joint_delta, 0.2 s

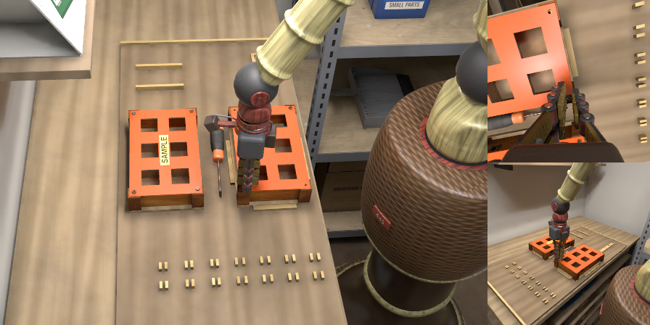R joints 19 7 39 104 0 31 -166, 472 -149 87, 0 0 -100, 54 84 0, 8. Torso joints 299. Base. Camera 978 623 1208, -35 -55 -75, -87 48 5

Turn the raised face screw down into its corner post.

R499500499500500501573498 B500500500
